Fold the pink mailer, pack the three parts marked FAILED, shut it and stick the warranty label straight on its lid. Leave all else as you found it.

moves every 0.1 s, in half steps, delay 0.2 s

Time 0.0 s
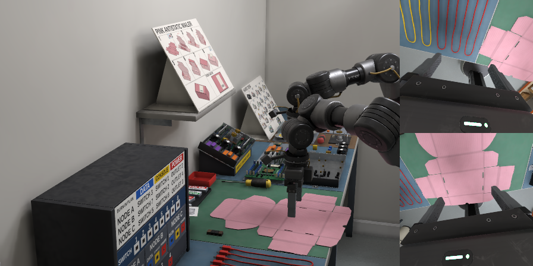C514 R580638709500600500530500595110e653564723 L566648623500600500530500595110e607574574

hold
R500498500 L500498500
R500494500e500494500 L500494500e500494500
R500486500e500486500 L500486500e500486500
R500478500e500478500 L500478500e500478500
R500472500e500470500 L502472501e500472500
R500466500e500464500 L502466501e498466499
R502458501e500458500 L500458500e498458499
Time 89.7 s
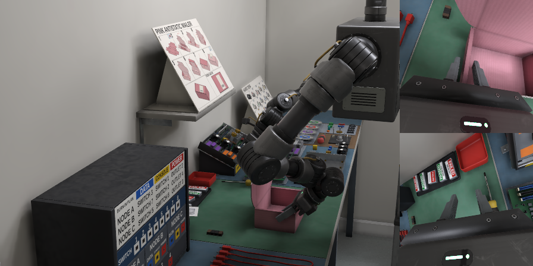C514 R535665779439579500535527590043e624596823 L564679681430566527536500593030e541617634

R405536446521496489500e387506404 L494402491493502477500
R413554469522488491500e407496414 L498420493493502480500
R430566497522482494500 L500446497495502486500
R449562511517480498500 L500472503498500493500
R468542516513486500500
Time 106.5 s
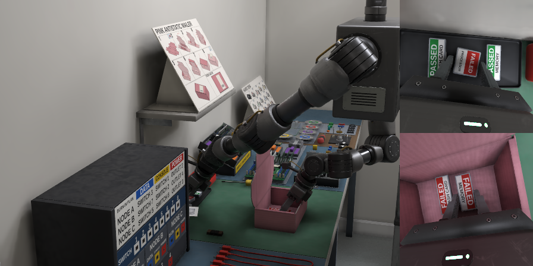C514 R571689713450585518535500594035e660637729 L485690745452584526547500588060e545606672

hold
L500500500500500500497
hold
hold
hold
L500500500500500500497
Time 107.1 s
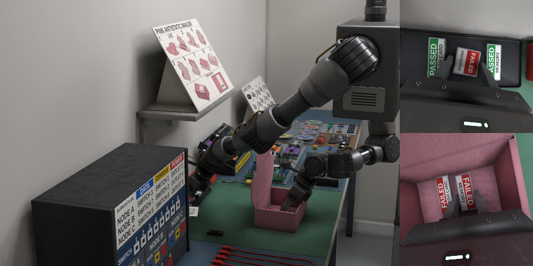C514 R571689713450585518535500594035e660637729 L485690745451584525547500588060e545606673

hold
L500500500500500500497
hold
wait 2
Le494494505
hold
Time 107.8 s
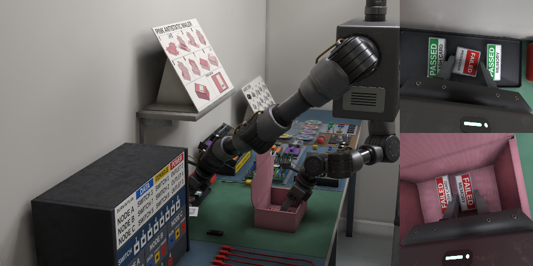C514 R571689713450585518535500594035e660637729 L485690745451584525547500588053e545606673

Le491486508
R500500500500500500507 L502496501
L503486500
R502486501497500500500e506500492 L512470494
R503456500495500504500e514498485 L532456481502498501500
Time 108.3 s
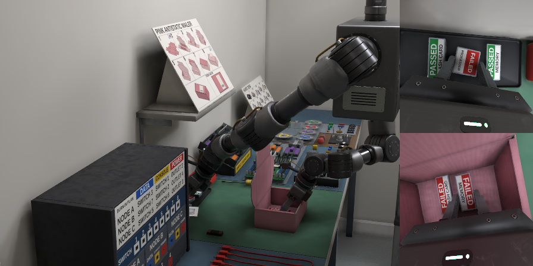C514 R571689713450585518535500594035e660637729 L485690745451584525547500588053e543604673

R503428500490500507500 L551448473505496504500
R508416506487500508500 L561444466507492500500
R521416531480502510500e547492488 L569432455513484492500
R536424562476502512500e580486493 L564424436520478487500
R545452599482502511500e595494554 L535442401521484489500
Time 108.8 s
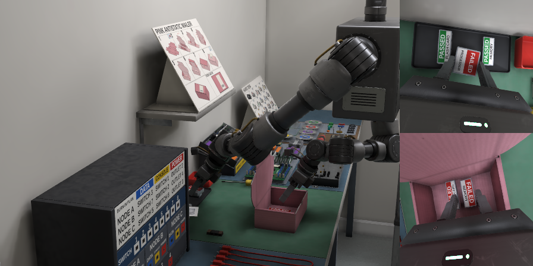C514 R572675714446584511534509594042e663636727 L495678739450583526543497590053e539609656

R544478614490500510500 L508468380518492493500
R527494593496496505500 L493490397512498497500
R510496566497492500500 L492498431508498499500
R496494545497490500500e506490638 L492500454506500499500
R496494542499488502500e500478656 L495500454504500498500
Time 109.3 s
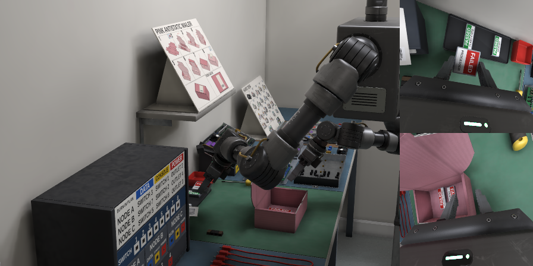C514 R581666735441580501532523592042e681635745 L501667717453582534534481592053e543618627

R498492539499488502500e488464679 L496496452506500499500
R497490533498486499500e460446695 L498498453506500499500
R491490526498484499500e423432695 L496496459506500499500
R489494524500482497500e400424672 L495498464504500498500
R489496524499482494500e395426639 L497500465504500498500
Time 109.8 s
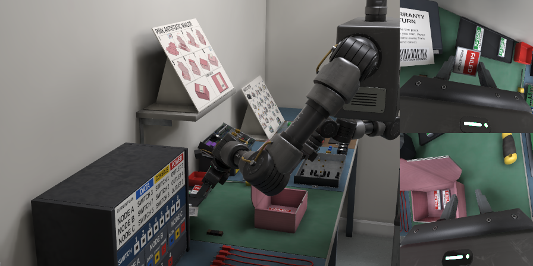C514 R580664745441580495523523595042e680629783 L500667705454580538534477591053e544617614

R491496526500480493500e406432602 L495498466504500498500
R491496526499480494500e422442574 L498498466506500499500
R490496523499480494500e436452554 L499498464
R489496522499480494500e449458541 L500498467503500500500
R483492522501480496500 L497494468503498500500
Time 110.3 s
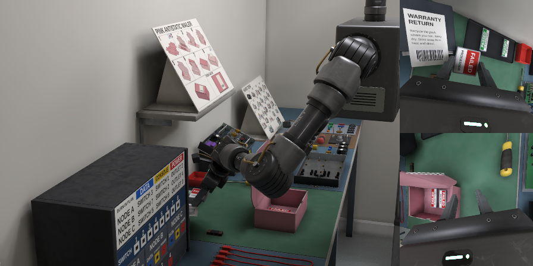C514 R577663752444582487509522597042e659613814 L499667697455579541533473590053e546615604

R478490529502476494500 L503498442507498498500
R473486539500470493500 L515496404512500497500e530464395
R476486535500472493500 L544498385512500497500e549456372
R488492519 L581500393511500498500e565458378
L614504416
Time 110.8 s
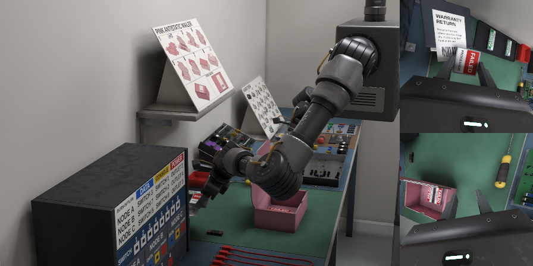C514 R572660760452585476490521597042e648603823 L500666681456578545532467589053e549612590

L626506430
L629508442499500502500
L631512449496500502500
R498500499 L631510469493500502500
L632506495493500502500
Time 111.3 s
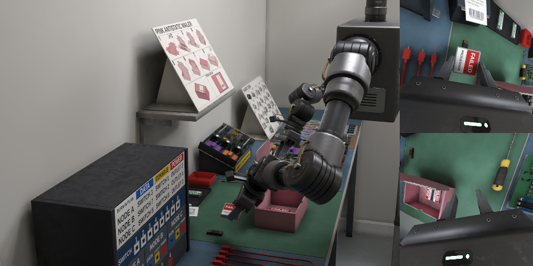C514 R571660761454585475486521597042e646600826 L528667662456576547532464588053e567603565

L615500540493500502500
L589492585e659612605
L560490613493498502500e649622658
L543494618492500501500e635610695
L540500616490500500500e625586720
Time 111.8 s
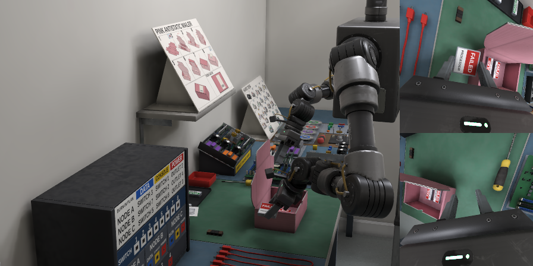C514 R571659761454585475486521597042e646600825 L555667668455578544533469589053e599617569

L539502615490502500500e624554734
L540502613489500502500e608520725
L536502602489500502500e568502682
L528500586490500500500e525496629
L513500552494502501500e500498570
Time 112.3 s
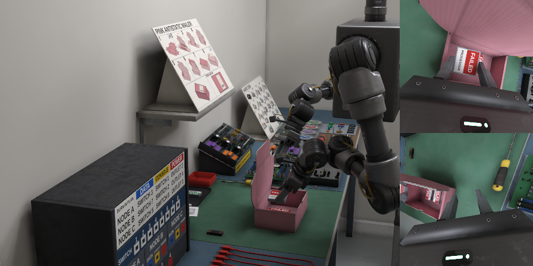C514 R571660761454585475486521597042e646600825 L566667696455581538533476591053e630634618

L505500524e494500531
Le498500506
L501498498500500500500
hold
hold
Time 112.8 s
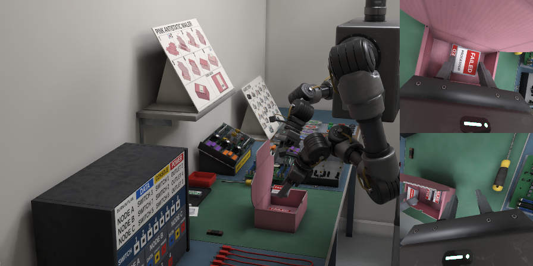C514 R571659761454585475486521597042e646600825 L569667705455582535534479592053e634634635

L496530509488500503500e468508506
L492562514477498507500e454512518
L490580513470498510500e447512523
L494576508474500505500e457510523
L498558503483500502500
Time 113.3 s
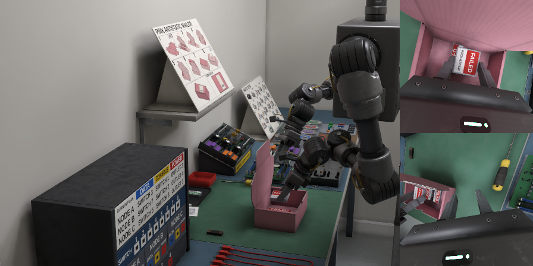C514 R571660761454585475486521597042e646600825 L568675707452584526534490594053e629635637

L500538500
L501520498
L501510498500500500507
hold
hold
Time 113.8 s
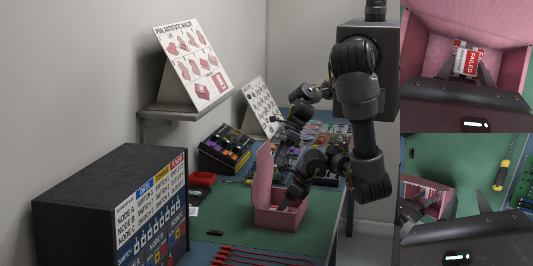C514 R571659761454585475486521597042e646600825 L567686708450585518533500594053e623636640

L500500500
L500500500
hold
L501492498503500500500e513496500
L502450497512500497500e530494493
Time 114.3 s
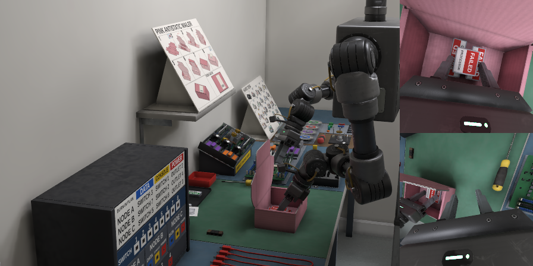C514 R571660761454585475486521597042e646600825 L567686708450585517533500594060e623636639

L504406488525500494500e539492482
L496398459533500493500e549490452
L485422424532500494500e554486413
L472458391525498497500e517490358
L462482378518498499500e462488305
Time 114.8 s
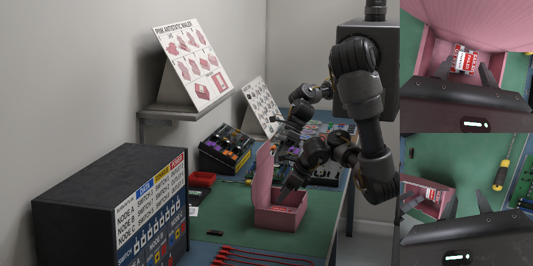C514 R571660761454585475486522597042e646600825 L567670703454583532533483593060e630635636

L455494378513498500500e419472273
L456494386512500501500e396444273
L458492416507508498500e355428297
L466488449502520494500e305418337
L464486468498528493500e263402378
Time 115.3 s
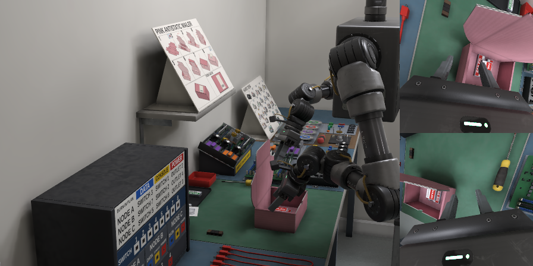C514 R571659761454585475486521597042e646600825 L557666675454578542532471590060e621629592

L463490469494530491500e266390418
L462492464493530490500e299386451
L459488461491532488500e337390474
L458486463491536488500e374402487
L465486471493528490500
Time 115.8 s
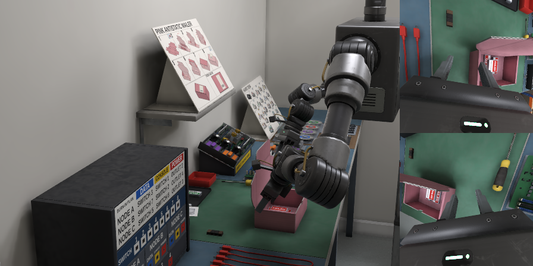C514 R571660761454585475486521597042e646600825 L548663667469582548550471582060e572607565

L480494483
hold
hold
R505492496500494503497 L500496500502506501496
R520458483499468512500 L498482499513530512500
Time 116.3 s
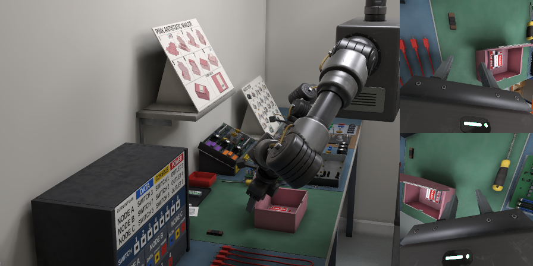C514 R571660761454585475486521597042e646600825 L542661662481585549560471575060e555592564

R537418465499440522495 L492466497527556523492
R542396451499424527500 L478466503534572531500
R532396444498418529497 L463474512537576533496
R486410442498416529500 L451484521537576533500
R440428437498418529500 L446488525537576533497
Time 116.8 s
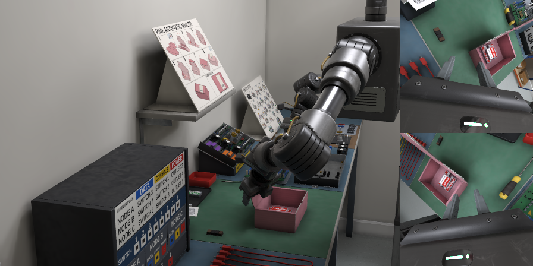C514 R578644754456579457447516583032e649594830 L540655663491573568587472541048e558585557

R416460429499428524500 L453492529537576531500
R419490421500442520500 L462498534535574529500
R440532414499464512500 L480514553527556523500
R460564414499484504497 L498530572516534515500
R478572430500498500497 L514538574505516506500
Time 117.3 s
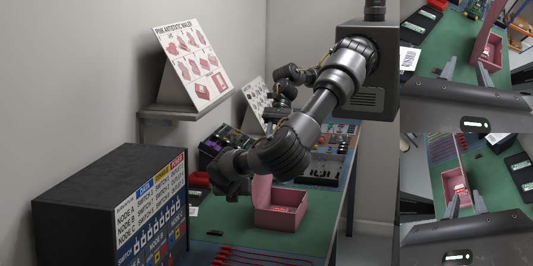C514 R563633737474571434407501538032e627592826 L529654670525550583596495474045e549589566

R486556449502502501468 L520534560
R492532474 L513520532500500500500
L506508512
hold
hold
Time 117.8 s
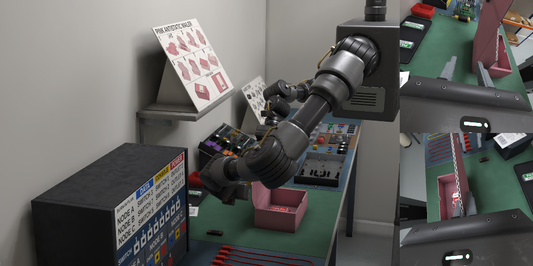C514 R558645724475570433406500534003e617603813 L531661683532547582593500464045e543599581

hold
R500504500
R500506500
R500508500 L502500497500500500505
L517500488
L532500481
L546502485
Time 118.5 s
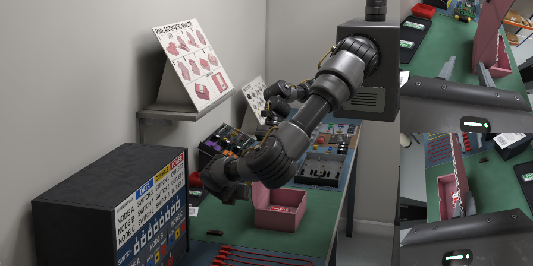C514 R558645724475570433406499534003e617603813 L532661683531547582593500464050e544599581

L555502497
L558502513e517506488
L554500528
R499510502 L547500538
L537500541500500500494
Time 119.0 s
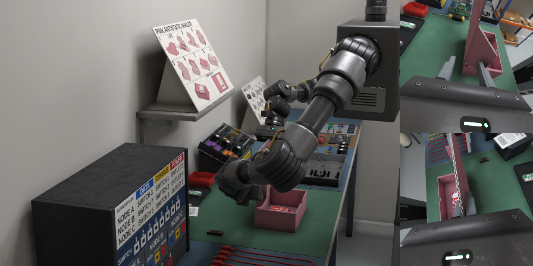C514 R558645723475570433406499534002e617603813 L543661682531547583594501465050e549600575

L524500541
L513500540500500500482
L503500535
L501500531500500500486
L498500529
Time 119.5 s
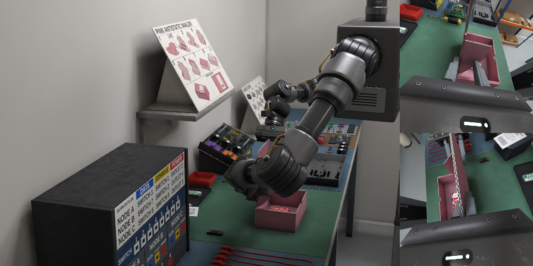C514 R558645723475570433406499534002e617603813 L550661691531547583594501465033e550604579

L502500527501502498494
L497500520
L496500512500500500492
L492500507500500500485
L496502505
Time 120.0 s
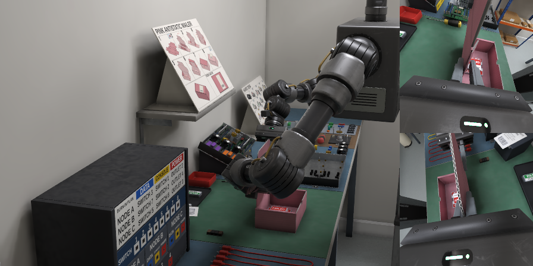C514 R558645723476570433406499534003e617603813 L549661697531547583594501465009e548607584

hold
hold
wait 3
R500508500501502498516
hold
hold
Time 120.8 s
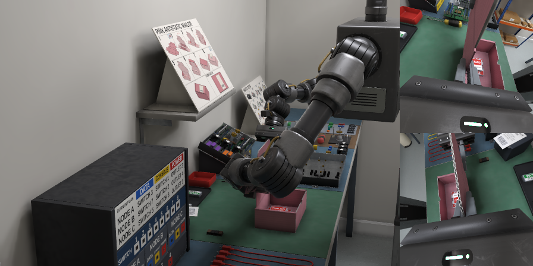C514 R558645724475570433406499534003e617603813 L549661697532547582593501464006e548607585

hold
R504486505486502505500
R506462512463500512500
R510444517444500518500
R508436519435500523500e602518524
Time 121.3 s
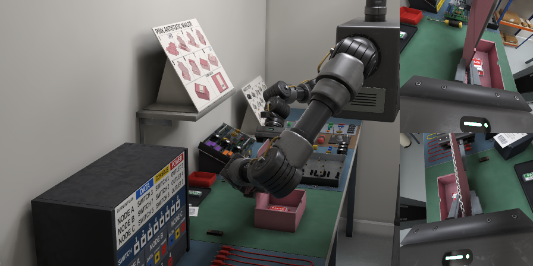C514 R558645723475569432406500535019e618604813 L549661698532547583593501464006e548607585

R505450514446502522482
R501472508470502513500
R499490502489500504500
R498498499
hold
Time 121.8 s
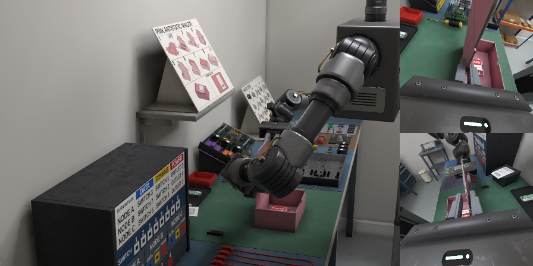C514 R559634727467532411406500535015e638607818 L549661698531547583593501464006e548607585

hold
hold
hold
R505504496506500519500
R516506492519500554500
R526510489530502583500
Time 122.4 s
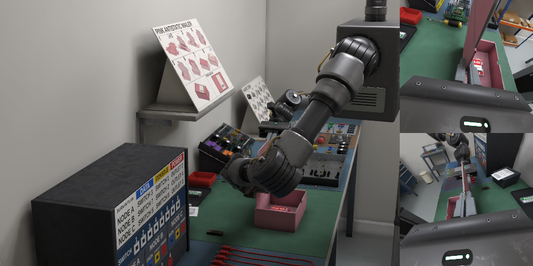C514 R559633727467531411406499534002e638607818 L549661698532547582593501463006e548607585

R528514489533502595500
R526520489535502597500
R520524490535500597500
R513528492535500597500
R510530493535500597500
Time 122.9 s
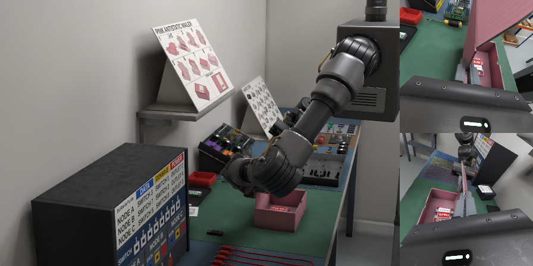C514 R565635725449524417427437527002e653612816 L549661698532547582593501463006e548607585

R506532495535502597500
R501532496535502597500
R500522497525502567514
R500504497506502509500
R504484495485502456500e504486515
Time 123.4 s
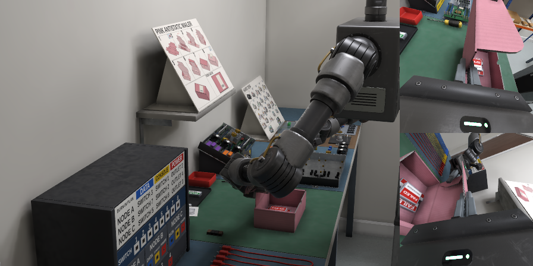C514 R568642724438500421498400501002e663618808 L549661698532547582593501464006e547607585

R513470492476502426500
R522458491472500418506
R526446492472500418500
R516444495476506422510
R501450498488516420500
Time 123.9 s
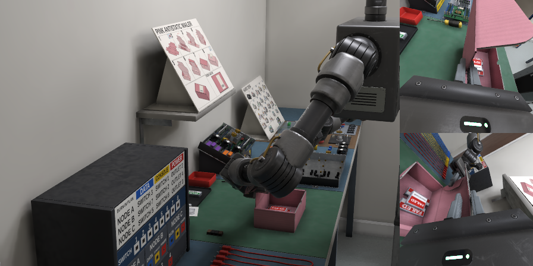C514 R570638723439510421470405511022e663615811 L549661698532547582593501464006e548607585

R485456504497524418512
R454468511505524421500
R421478521510522424500e318454508
R402486524515518424506e289448483
R425508513521514416500e283430461
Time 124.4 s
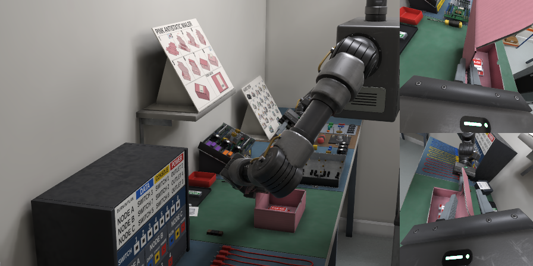C514 R569627722446541427421446528044e649607820 L549661698531547583593501464006e548607585

R461530498526510412500e301400462
R499544492521508439500e374416477
R520544493511504473500e456460495
R533544493e509506502
R533540493
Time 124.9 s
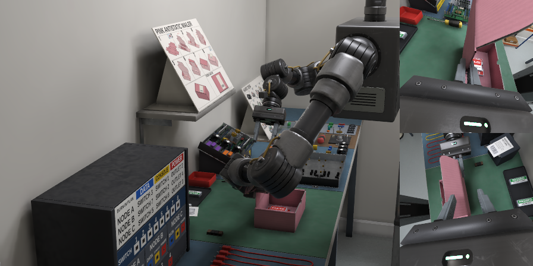C514 R555630725477577441406498534050e604590815 L549661698532547583593500464006e548607585

R526546492
R519550494501500498494
R510548497
R503542500500500500487
R497536500
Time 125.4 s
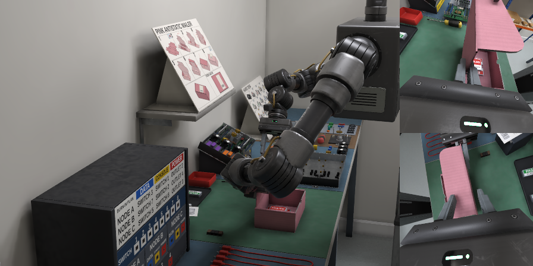C514 R561641723478578442406500535046e608594814 L549661698531547583593501464006e548607585

R496534502500498500490
R492528504
R496524502501500498490
R494518501
R498514499
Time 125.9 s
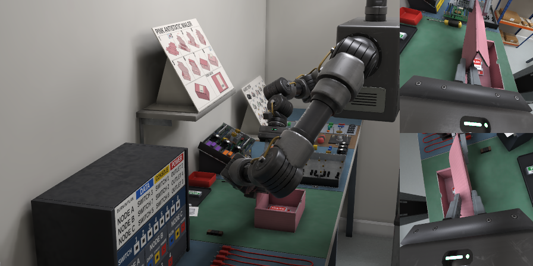C514 R561648723478578442406499535025e611598813 L549661698532547582593501464006e548607585

R497510500
hold
hold
R500508500 L497500500
hold
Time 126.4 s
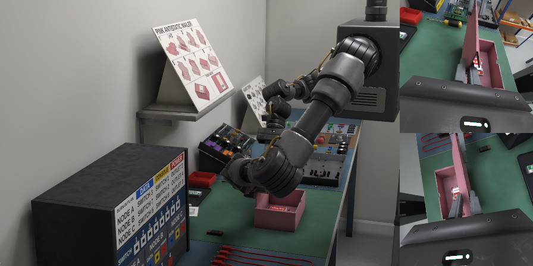C514 R559649724478578442406500535017e611599813 L549661698532547582593501464006e548607585

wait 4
R506502502500500500517
R511494508500500500531
R517472523
R520448543
R522436567
R518438586
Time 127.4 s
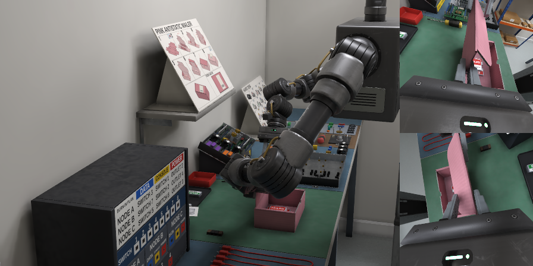C514 R561647725479578442406500535043e612597815 L549661698532547583593501464006e548607585

R495468596489498502500
R471502598477498507497
R462540594469498511500
R468562581469498511500
R478582546473498509500
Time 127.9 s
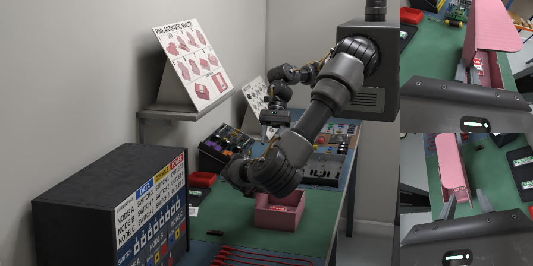C514 R562637745478574437406501534048e625588828 L549661697531547583593501464006e548607585

R480588507478500509500
R482572471488500506500
R486546462496500502505
R509522472
R536508485500502500503
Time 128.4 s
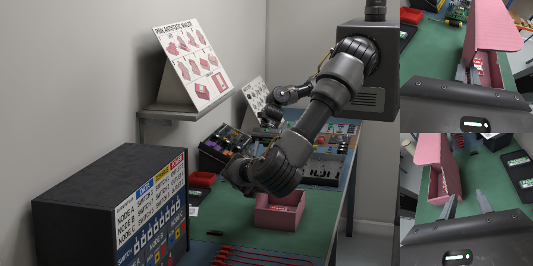C514 R556655754474557422405500532045e632597825 L549661698531547583593501464006e548607585

R550500483
R550500467
R540500450
R524500438500498500500e503514490
R511500436
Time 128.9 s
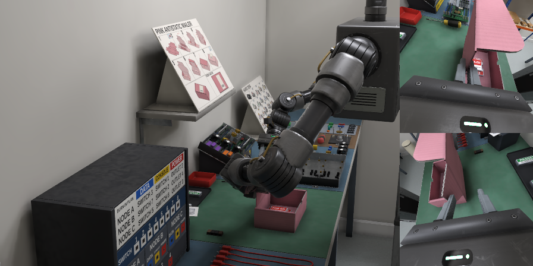C514 R563657748473557423406500533052e637600824 L549661698533547582593501463006e547607585

R500498440500500500492
R493500452
R486500462500500500480
R482500471
R482498471500500500487
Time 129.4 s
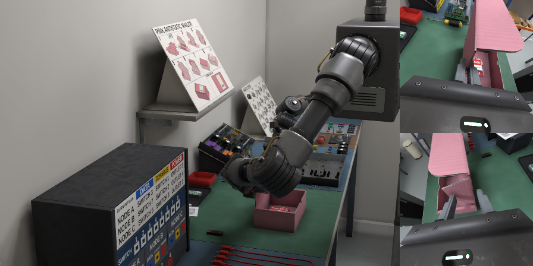C514 R566657734473557422406500533044e636604820 L549661697532547582593501464006e548607585

R481500478500500500500
R484500478500498500495
R485500486
R488500493498500499492
R490500500498500499492
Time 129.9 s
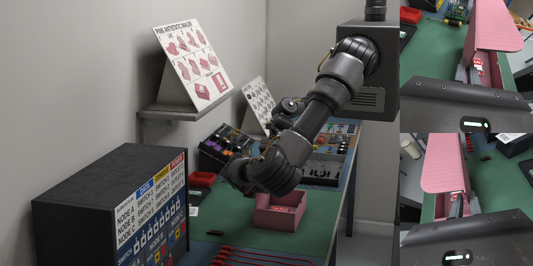C514 R561657729473558423406500533016e630606816 L549661697532547582593501464006e548607585

R494500501499500502500
R494500501
L503500502500500500514
hold
L507500500500500500528
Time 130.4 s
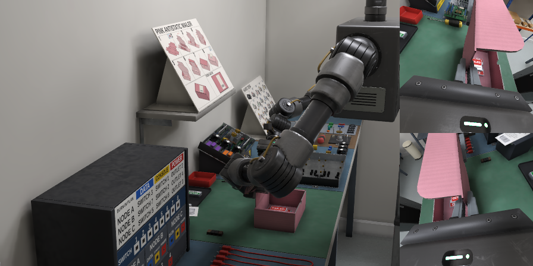C514 R559657728474557422405500532007e629607816 L549661697532547582593501464006e548607585

L509496494
L511488486500498500512
L505478466
L498472446500500500500
L487462425
